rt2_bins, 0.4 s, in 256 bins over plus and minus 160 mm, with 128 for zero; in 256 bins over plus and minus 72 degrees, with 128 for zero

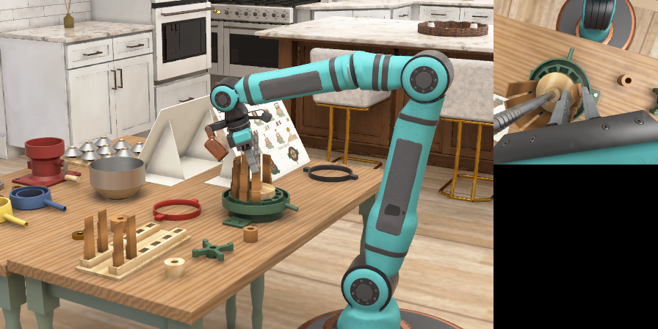R 418 -26 166, -30 -14 -94, -36 93 -2, 23. Camera -358 1987 798, 35 -89 -28, -93 -37 0

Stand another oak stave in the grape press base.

0 128 129 138 128 128 128 202
